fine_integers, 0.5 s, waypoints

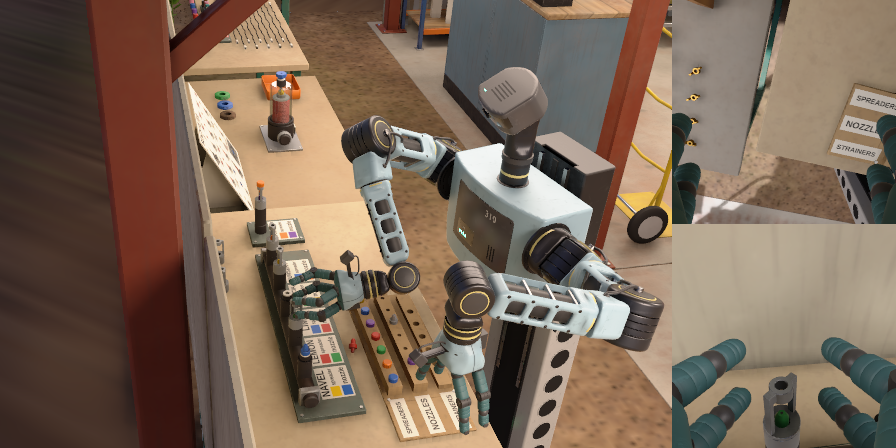R 539 -34 1044, 92 -34 -18, -34 -94 0, 47, tips 18 -31 131, 19 31 131, -19 31 131, -19 -31 131. L 462 401 1126, 0 0 -100, 0 -100 0, 112, tips 19 66 131, 19 -66 131, -19 -66 131, -19 66 131. Base. Camera 1113 1166 2076, -40 -74 -54, -89 45 5
53854,-3364,104424,22264,-3893,18466,4668,1837,-3147,13111,1857,3141,13146,-1857,3135,13061,-1857,-3083,13113,46220,40133,112589,31411,19,-37,11170,1857,6610,13104,1857,-6607,13105,-1857,-6607,13105,-1857,6613,13102,0,0,0

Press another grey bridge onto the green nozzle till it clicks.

53812,-3462,106074,26040,-7619,10856,4642,1837,-3110,13116,1857,3130,13155,-1857,3164,13059,-1857,-3205,13118,46224,40149,112586,31419,19,-35,11170,1857,6610,13104,1857,-6607,13105,-1857,-6607,13105,-1857,6614,13101,-2,-6,-1
